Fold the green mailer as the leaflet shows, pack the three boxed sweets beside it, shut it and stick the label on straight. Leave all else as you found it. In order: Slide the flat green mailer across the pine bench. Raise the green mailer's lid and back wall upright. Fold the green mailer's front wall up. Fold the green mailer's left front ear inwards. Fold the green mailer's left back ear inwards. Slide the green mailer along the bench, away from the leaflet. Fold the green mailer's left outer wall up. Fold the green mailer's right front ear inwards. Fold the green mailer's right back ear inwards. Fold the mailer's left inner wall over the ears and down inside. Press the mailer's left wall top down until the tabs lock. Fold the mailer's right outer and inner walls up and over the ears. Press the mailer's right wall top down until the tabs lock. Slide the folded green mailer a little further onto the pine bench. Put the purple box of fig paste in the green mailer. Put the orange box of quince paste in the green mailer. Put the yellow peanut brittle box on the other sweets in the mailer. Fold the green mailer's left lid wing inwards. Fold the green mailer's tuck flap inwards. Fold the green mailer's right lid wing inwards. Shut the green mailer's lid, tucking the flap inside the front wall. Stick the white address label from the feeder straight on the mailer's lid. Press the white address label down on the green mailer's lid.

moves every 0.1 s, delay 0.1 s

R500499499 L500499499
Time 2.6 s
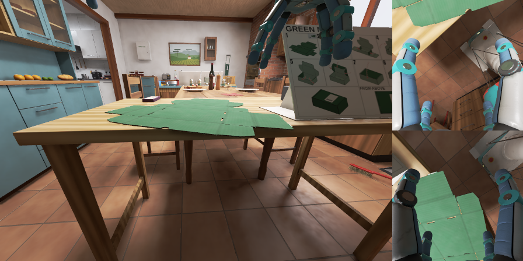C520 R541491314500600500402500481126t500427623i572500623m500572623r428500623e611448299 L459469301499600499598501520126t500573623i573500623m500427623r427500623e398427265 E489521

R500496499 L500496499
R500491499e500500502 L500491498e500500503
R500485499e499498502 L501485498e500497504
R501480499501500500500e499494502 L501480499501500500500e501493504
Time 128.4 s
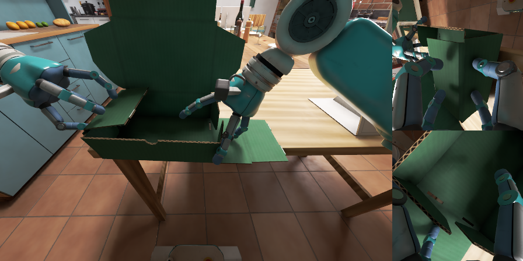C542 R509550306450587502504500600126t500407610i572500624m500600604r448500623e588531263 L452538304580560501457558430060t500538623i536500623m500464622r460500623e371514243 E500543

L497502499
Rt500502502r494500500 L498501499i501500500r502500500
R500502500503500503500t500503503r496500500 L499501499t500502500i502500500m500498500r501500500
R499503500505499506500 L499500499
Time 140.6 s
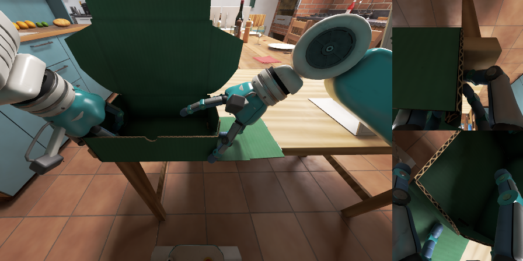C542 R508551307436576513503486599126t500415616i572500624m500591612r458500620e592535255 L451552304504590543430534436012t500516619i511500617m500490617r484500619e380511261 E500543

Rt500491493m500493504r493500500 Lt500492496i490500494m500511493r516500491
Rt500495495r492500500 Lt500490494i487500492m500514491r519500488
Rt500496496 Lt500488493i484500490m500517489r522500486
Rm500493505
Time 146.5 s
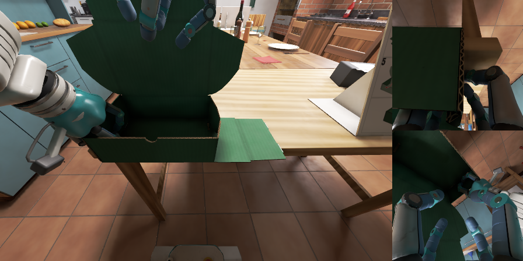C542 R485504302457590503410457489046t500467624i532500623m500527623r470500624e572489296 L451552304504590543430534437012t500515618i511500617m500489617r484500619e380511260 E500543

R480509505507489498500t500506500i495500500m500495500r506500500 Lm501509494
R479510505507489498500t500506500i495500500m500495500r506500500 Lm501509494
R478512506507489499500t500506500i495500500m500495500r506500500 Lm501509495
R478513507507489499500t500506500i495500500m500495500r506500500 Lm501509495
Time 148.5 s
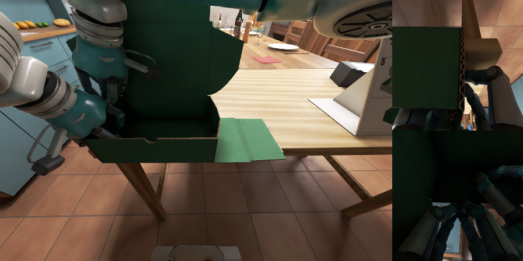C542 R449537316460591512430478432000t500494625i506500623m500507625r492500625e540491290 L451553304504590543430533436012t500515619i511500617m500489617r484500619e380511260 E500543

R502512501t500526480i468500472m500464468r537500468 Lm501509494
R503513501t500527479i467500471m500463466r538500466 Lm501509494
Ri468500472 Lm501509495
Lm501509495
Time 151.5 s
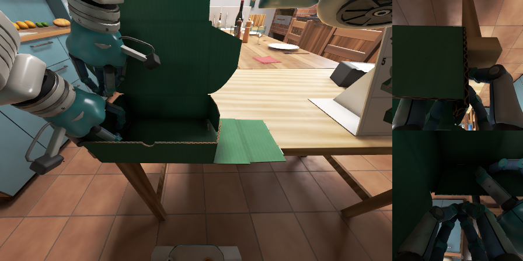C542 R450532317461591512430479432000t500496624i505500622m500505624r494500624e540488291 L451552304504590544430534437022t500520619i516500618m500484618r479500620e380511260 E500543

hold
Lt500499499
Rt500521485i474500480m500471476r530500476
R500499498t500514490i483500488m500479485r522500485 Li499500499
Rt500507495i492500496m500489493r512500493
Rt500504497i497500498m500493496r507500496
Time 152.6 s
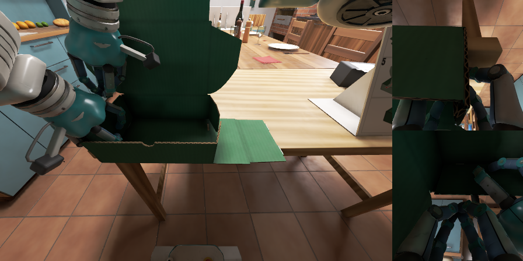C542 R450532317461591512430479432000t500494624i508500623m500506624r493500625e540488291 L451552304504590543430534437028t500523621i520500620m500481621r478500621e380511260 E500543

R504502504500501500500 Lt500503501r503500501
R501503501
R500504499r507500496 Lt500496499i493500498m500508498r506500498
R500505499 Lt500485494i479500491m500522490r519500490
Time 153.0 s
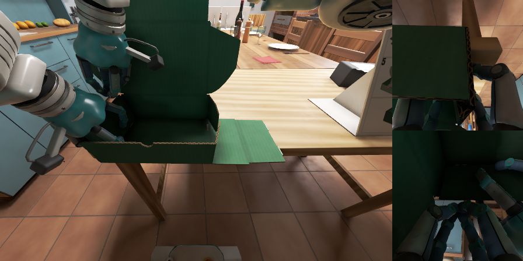C542 R451534318461591512429479433000t500494624i508500623m500507624r492500625e541489291 L451552304504590544430534437037t500527623i525500623m500477623r478500623e380511260 E500543

R500506499m500493496 Lt500477489i468500482m500532481r530500480
R500506499 Lt500480489i470500481m500529480r529500480
R500506499 Lt500489494i481500487m500522484r524500484
R500507499t500504497
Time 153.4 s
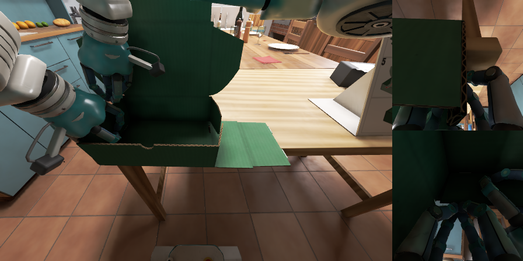C542 R451537318461591512429478433000t500494624i508500623m500507624r492500625e541490290 L451552304504590544430534437012t500514617i512500617m500488619r486500619e380511260 E500543

R500508499t500509495i490500495m500487492r514500492 Li481500487r523500484
R500510500t500518489i478500485m500474481r527500481
R500511500t500525481i468500473m500465468r536500467
R500513500i468500473m500465468r536500467
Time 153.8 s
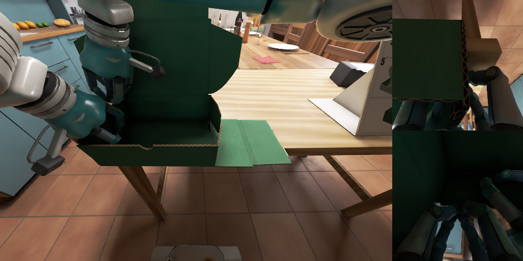C542 R451537318460591512429478433000t500496622i506500621m500506623r493500624e541491290 L450553304504590544431534436012t500514618i512500618m500488619r486500619e379511260 E500543

Rt500524482m500465468
hold
Rr536500467
hold
Ri468500473m500465468r537500467 Li481500487m500521485r523500484
Lt500495497i488500493m500514491r516500490
R500513499 Lt500505502i503500501m500498500r500500499
Lt500512505i514500505m500487504r489500504
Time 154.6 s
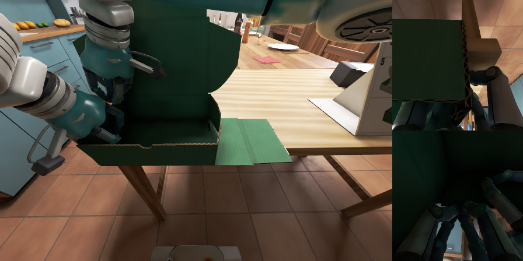C542 R451538319460591513429478433000t500497622i506500621m500505623r494500624e541492290 L450553304504590544431534436012t500514618i512500618m500488619r486500619e379511260 E500543

Lt500513505i516500506m500484505r486500504
Lt500511504i516500505m500483504r486500504
Rt500524482 Lt500504501i512500503m500492502r492500502
Lm500498500r498500500
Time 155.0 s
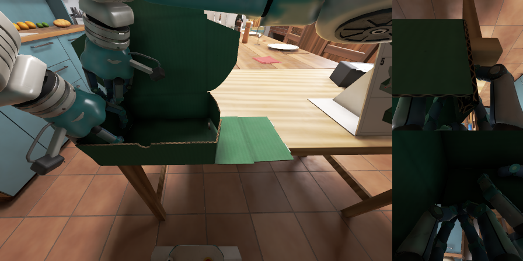C542 R451538319460591513429478433000t500497622i506500621m500505623r494500624e541492290 L451552304504590544430534437038t500527623i526500623m500475623r475500623e379511261 E500543

Lt500499500
Lt500499500i501500500m500502500r502500500
Rt500522485i471500478m500465474r534500472 Li499500499r501500500
Rt500518489i475500484m500470481r530500479 Li498500499m500501500
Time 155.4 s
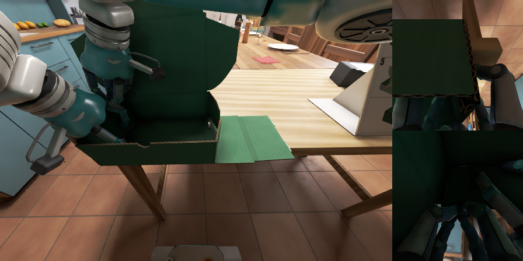C542 R451538319460591513429478433000t500497622i506500621m500505623r494500624e541492290 L451552304504590544430534437041t500527623i532500625m500472623r473500623e379511261 E500543

R501513499t500514492i481500489m500475486r524500484 Li497500499
Rt500510494i486500493m500482490r519500489 Li496500499
Rt500507497i492500497m500487494r513500493 Li496500499
Li495500499
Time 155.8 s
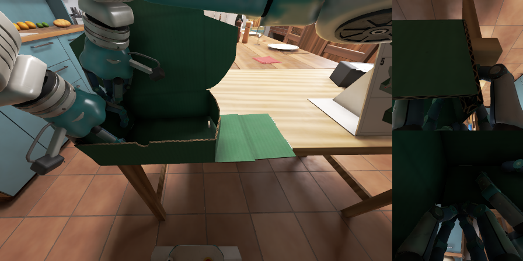C542 R451538319459590513430478433000t500496623i506500622m500505626r493500625e541492290 L451552304504590544430534437040t500527623i531500624m500473623r473500623e379511261 E500543

Li495500499
Ri491500496r514500492
Rt500508495i490500495m500484491r516500491 Li497500500
Rt500509494i489500494m500483490r517500490 L499500501i497500500
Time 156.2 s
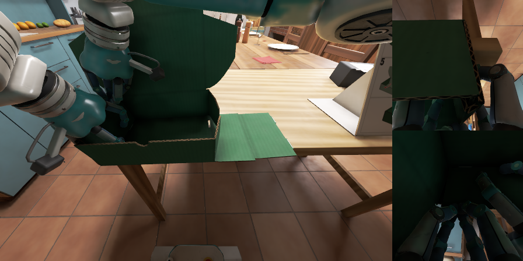C542 R451538319459590513430478433000t500496624i506500622m500506626r492500626e541492290 L451552304504590544430534437040t500527623i527500623m500473623r473500623e379511261 E500543

Rt500510494i487500493m500481489r519500489
Rt500511494i486500493m500480488r520500488
Rt500512493i485500492m500479487r521500487
Rt500513492i484500491m500477486r522500486
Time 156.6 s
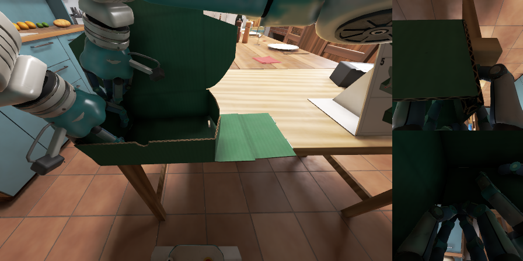C542 R451538319459590513430478433000t500496623i506500622m500506626r493500625e541492290 L451552304504590544430534437040t500527623i526500623m500473623r473500623e379511261 E500543

Rt500514492i483500490m500476485r523500485 L499499501
R502511500t500515491i481500489m500475484r524500484 Lt500495500i499500500m500505500r505500500
R503506500i480500488m500474483r525500483
R502504500t500517490i479500487m500472482r527500482 Lt500495500m500505500r505500500
R501504500t500517489i478500486m500471480r528500480 Lt500497498i492500497m500506497r506500497
R500504500t500515490i481500488m500474483r524500483 Lt500492496i483500494m500513494r513500494
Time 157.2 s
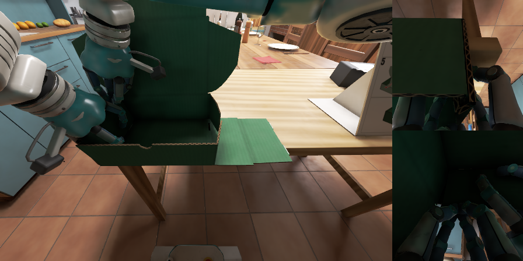C542 R451537318460591512429478433000t500496624i506500622m500506626r493500625e541491290 L451552304504590544430534437031t500522623i526500624m500477623r477500623e379511261 E500543

Rt500511494i487500493m500481489r518500489 Lt500489494i479500491m500517491r516500491
Rt500508496i492500496m500486493r513500493 Lt500492496i484500493m500514493r513500494
Ri491500496m500485492r514500492 Lt500496499i496500499m500504499r507500497
Rt500510495i489500495m500484491r516500491 Li501500501m500501501r507500498
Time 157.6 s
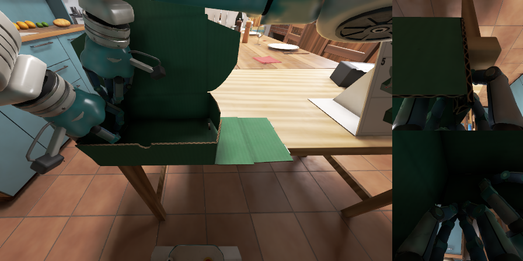C542 R451537318460591512429478433000t500495624i506500622m500506627r493500626e541491290 L450552304504590544430534436014t500515620i512500618m500488618r485500619e379511260 E500543

Rt500511494i488500494m500482490r518500490 Lt500498500i502500502m499499502r505500499
Rt500512493i487500493m500481489r519500489 Lm499499501r504500499
Ri486500492m500480488r520500488 Lt500499500i503501502m499498501r502501499
Rt500513492i484500491m500478487r521500487 L501500500t500501500i504501501m499497501r501501499
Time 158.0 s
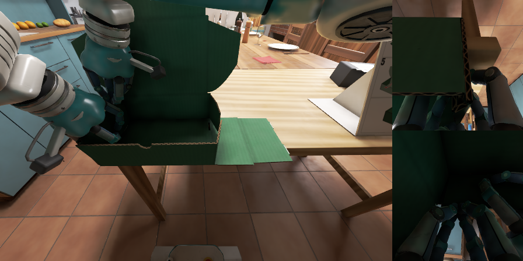C542 R451537318461591512429478433000t500495624i506500622m500506627r493500626e541491290 L450552304504590544430534437016t500516621i514500620m500487620r485500621e379511260 E500543

Rt500514491i483500490m500477485r523500485 Lt500502501i505501502m498495502r499501500
Rt500515490i482500489m500476484r524500484 Lt500503501i505501502m498495502r498501501
Rt500516490i481500488m500474483r525500483 Li504501501m499496501r498501501
Rt500517489i480500487m500473482r526500482 Lm499498501r499501501
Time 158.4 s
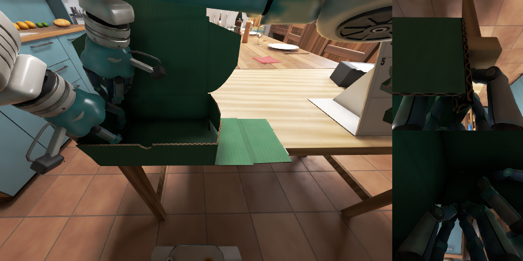C542 R451537318461591512429478433000t500495624i506500622m500506626r493500625e541491290 L450552304504590544430534437023t500518622i519500622m500482622r483500621e379511261 E500543

Ri479500486m500472481r527500481 Li500501500
Rt500518488i478500485m500471479r528500480 Lt500499500i497500499m500502499r501500500
Rt500519487i477500484m500470478r529500478 Lt500498499i495500498m500505498r503500499
Rt500520486i476500482m500469476r530500477 Lt500496498i492500497m500507497r506500497
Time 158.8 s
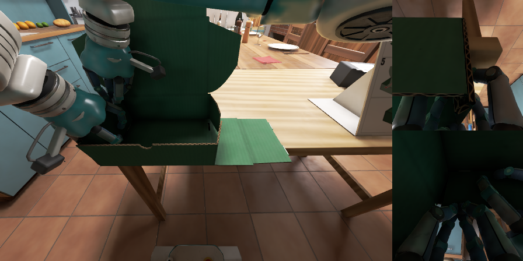C542 R451537318461591512429478433000t500495624i506500622m500506626r494500625e541491290 L451552304504590544430534437024t500519622i520500622m500481622r482500622e379511261 E500543

Ri475500481m500468475r531500476 Lt500496498i492500497m500507497r507500497
Rt500518488i478500485m500471479r527500480 Lt500495498i493500497r508500497
Rt500514492i484500491m500477486r521500486 Lt500496499i496500499m500503499r507500498
Rt500509495i490500495m500484491r515500491
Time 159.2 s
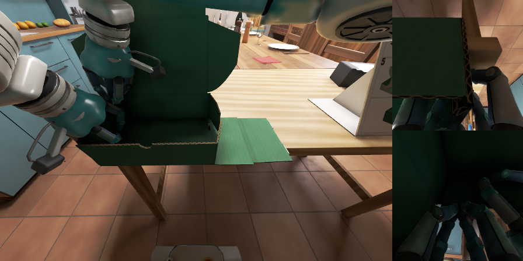C542 R451537318461591512429478433000t500495624i506500622m500506626r494500625e541491290 L450552304504590544430534437017t500516621i514500620m500486620r484500621e379511260 E500543

Rt500508496i492500497m500486493r513500493 Lt500496499i497500499m500503499r508500497
Ri492500496 Lt500494498i494501498m499506498r510500496
R500506500 Lt500494497i494501497m499506497r510501495
R500508500t500509495i491500495m500487490r515500491 Lt500493497i493501497m499507497r511501494
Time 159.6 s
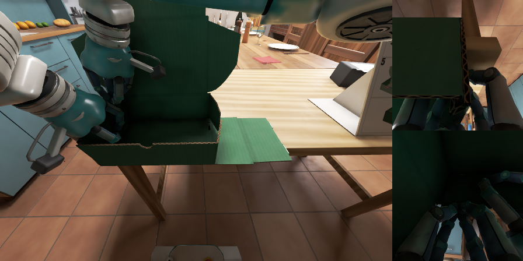C542 R451537318461591512429478433000t500495624i506500622m500506627r493500626e541491290 L450552304504590544430534437014t500515621i513500620m500487620r486500621e379511260 E500543

R500510500i491500496m500486492r514500492 Li494501497m499507497r511501494
R500512500m500485492r515500492 Li494501498m499506498r511501495
R500513500t500510495i490500495m500483492r516500491 Li494501498m499506498r511501495
R501514500t500511494i488500494m500482490r517500490 Li494501497m498506497r511501494
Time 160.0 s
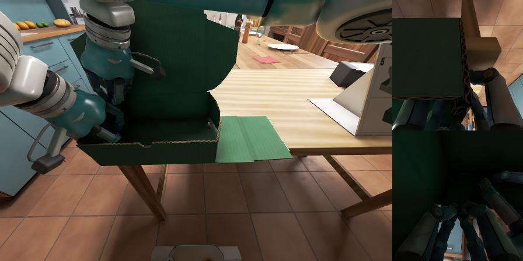C542 R451538319460591513429478433000t500495624i506500622m500506626r493500626e541492290 L450553305504590544430534436013t500514621i512500621m500488620r486500621e379511261 E500543

Ri487500494m500481489r519500489 Li494501497m498506497r511501494
Rt500512493i486500493m500479488r520500488 Li494501497m498506497r512501494
Rt500513492i485500492m500478487r521500487 Li494501497m498506497r511501494
Rt500514491i483500490m500477485r522500485 Li494502497m498506497r511501494
Rt500515490i482500489m500475484r523500484 Li495502497m497506497r512502494
Rt500516490i481500488m500474483r525500483 Li495502497m497506497r512502494
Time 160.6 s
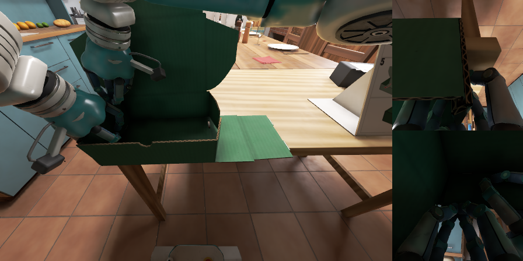C542 R451538319459591513429478433000t500495624i506500622m500506627r494500625e541492290 L450552305504590544430534436013t500514621i512500621m500488620r486500621e379511261 E500543

Rt500517490i480500488m500473482r525500483 Li495502498m497505498r510502495
R501513500t500517489i479500487m500471480r526500481 Lt500495497i497502498m497504498r509502495
Rt500518488i478500486m500470479r528500480 Lt499495498i498502499m497503499r508502496
Rt500519488i477500485m500469478r529500479 Li498502499m497502499r508502496
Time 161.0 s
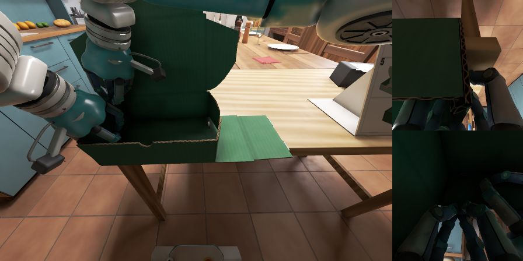C542 R451538319459591513429478433000t500495624i505500622m500506627r494500625e541492290 L450552305504590544430534436013t500514621i513500621m500487621r486500621e379511261 E500543

Rt500520487i476500484m500468477r530500478 Lt499496498i498502499m497502499r509502495
Rt500521486i475500482m500467475r531500476 Li499502500m497502499r509502496
Rt500521485i474500481m500466474r532500475 Li499502500m497502499r509502496
Rt500522484i473500480m500465472r532500473 Li499502500m497502499r509502496
Rt500523484i472500479m500464471r533500473 Li499502499m497502499r509502495
Rt500523483i471500478m500463470r534500471 Li499502499m497501499r509502495
Rt500524482i471500477m500462468r535500470 Li499502499m497501499r509502495
Rt500525481i470500475m500461466r536500468 Li499502500m497501499r509502496
R502512500i469500474m500460465r537500467 Li499502500m497502500r509502496
R503510500t500526479i468500472m500460463r537500465 Li499502500m497502500r509502496
R504510500 Li499502500m497502499r509502495
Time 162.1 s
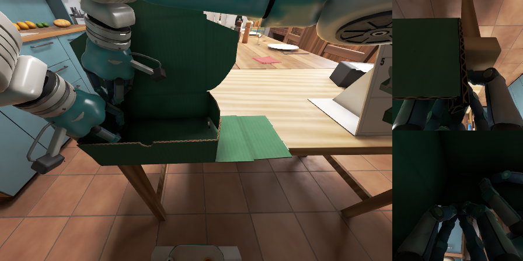C542 R451538319460591513429478433000t500495623i505500622m500506627r494500625e541492290 L450552305504590544430534436014t500514621i514500621m500487621r486500621e379511261 E500543

R504510500t500526480i468500473 Li499502500m497502499r509502495
R503511500 Li499502500m497502499r508502496
R503513500 Li499502499m497502499r508502496
Li499502499m497502499r508502496
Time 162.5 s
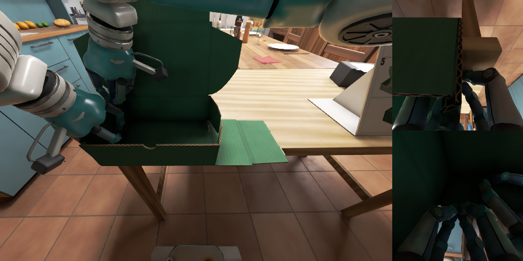C542 R452538318460591513429478433000t500495623i505500622m500506626r494500625e543492290 L450552304504590544430534437014t500514621i514500622m500486621r487500621e379511261 E500543

Li499502499m497502499r508502496
Li499502500m497503499r508502496
Li499502500m497503499r508502496
Li499502500m497503499r508502496
Li499502500m497503499r508502496
Li499502499m497503498r508502496
R502508500 Li499502499m497503498r508502496
R500502500 Li499502499m497503498r508502496
R499495500 Lt500498499i500502500m497501500r506502497
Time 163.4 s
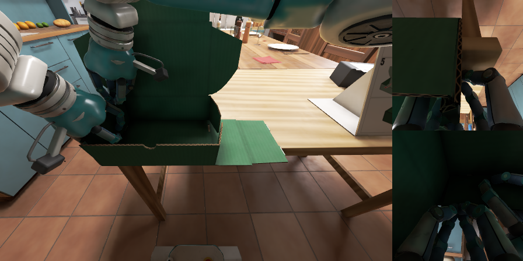C542 R452538318459591513429478433000t500495623i505500622m500506626r494500625e543492290 L450552304504590544430534437014t500514621i514500621m500486621r487500621e379511261 E500543

R500489500r537500466 Li500502500m497501500r506502497
R500483500i469500473m500462465r536500467 Li499502500m497502499r506502497
R501482499t500525481i470500474m500465466r535500468 Li499502500m497502499r506502497
R512476497497504500500t500526480i468500472m500464464r537500466 Li498502500m497502499r506502497
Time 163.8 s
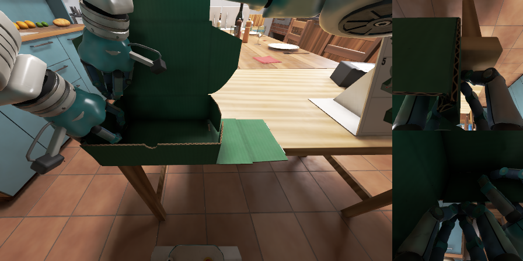C542 R452534318461591512429478433000t500496623i505500622m500505626r494500625e542490291 L451552304504590543430534437014t500514621i515500621m500486621r487500621e380511260 E500543

R527469495492509500500 Li498502499m497502499r506502497
R535467494490512500500 Lt500498499i498502499m497503499r506502497
R535468494489513500500 Li498502499m497503499r507502497
R533471494489514500500t500525480i469500473m500465466r536500467e527493508 Lt499497499i498502499m497503499r507502497
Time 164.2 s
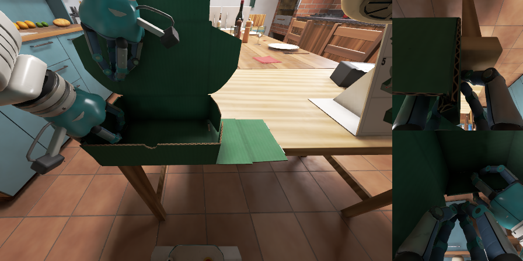C542 R464520316462592507420472447000t500496623i505500622m500505625r494500625e553487295 L451552304504590543430534437014t500514621i514500621m500486621r487500621e379511260 E500543

R532473495489514500500t500519486i477500482m500472476r528500477 Li498502499m497503499r507502497
R530476496489514500500t500513491i485500490m500481485r520500486 Li498502499m497503499r507502496
R528479496489513500500t500505496i495500497m500491493r509500494 Li498502499m497503498r507502496
R527481496489513500500t500504498i498500499m500493495r507500496 Li498502499m497503498r507502496
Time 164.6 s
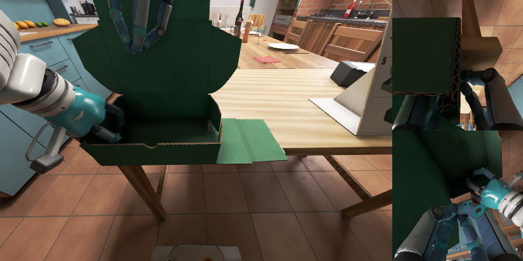C542 R476510315463593501412465467000t500495623i505500622m500506625r494500625e562485297 L451552304504590543430534437014t500513621i514500621m500486621r487500621e379511260 E500543

R525484497489514500500t500504498r507500496 Li498502499m497503498r507502496
R524487497489514499500m500493496 Li498502499m497503499r507502497
R522489497490513500500 Li498502499m497503499r507502497
R521492498490513500500t500504497i497500498 Li498502499m497503499r507502497
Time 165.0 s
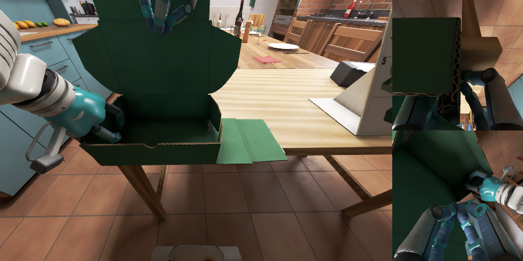C542 R488503313462592493408462496000t500494624i508500623m500507624r492500625e572485298 L451552304504590543430534437014t500513621i514500621m500486621r487500621e380511260 E500543

R521496499489514500500 Li498502500m497503499r507502497
R520498499489514500500r507500496 Li498502500m497503499r507502497
R519501499489513500500 Li497502499m497504498r507502496
R518504498490513500500m500493496 Li497502499m497504499r507502497
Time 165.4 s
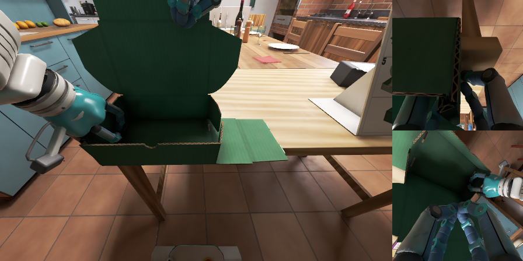C542 R496501313460591487409462519000t500494623i508500622m500507624r492500625e577487297 L451552304504590543430534437014t500513621i514500622m500486621r487500621e380511260 E500543

R518506499490514500500 Li497502499m497503499r507502497
R518509499489514500500 Li498502499m497503499r506502497
R517512499489514500500 Li498502499m497503498r507502496
R517515499490513501500 Li498502499m497503498r507501496
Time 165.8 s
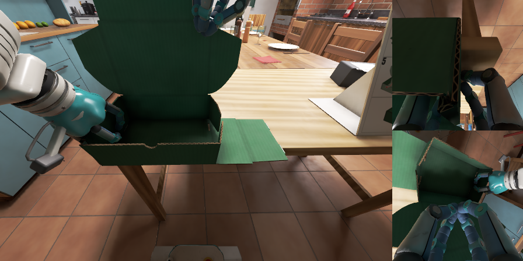C542 R504505313457588481416467543000t500494623i508500622m500507624r492500625e584492294 L451552304504590543430534437013t500513621i514500622m500486621r487500621e380511260 E500543

R518518500490513500500 Li498502499m497503499r507501497
R518522499489514500500 Li497502499m497503499r506501497
R518525499489514500500 Li497501499m497504499r507501497
R518528499490514500500 Li497501499m497504499r507501497
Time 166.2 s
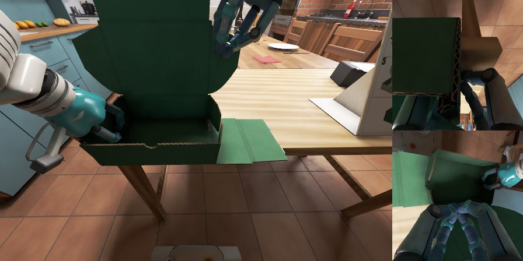C542 R513514312451584477429477567000t500494623i508500622m500507624r492500625e594501287 L451552304504590543430534437014t500513621i514500621m500486621r487500621e380511260 E500543

R518530499490514500500 Li498501499m497504499r507501497
R519534499489513501500t500503498 Li498501499m497503498r507501496
R520537499489513501500i497500499 Li498501499m497503498r507501496
R521540498490514500500 Li497501499m497504498r507501496
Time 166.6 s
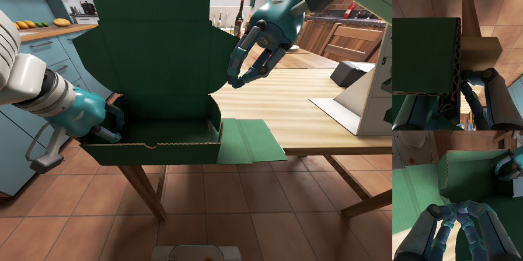C542 R520527312446580474443488581000t500494623i508500622m500507624r492500625e600508281 L451552304504590544430534437013t500513621i514500622m500486621r487500621e380511260 E500543

R521542498490514500500r506500497 Li497501499m497503499r507501497
R515530498493509500500 Li497501499m497504499r506501497
R506511499 Li497501499m497504499r506501497
Li498501499m497504498r507501496
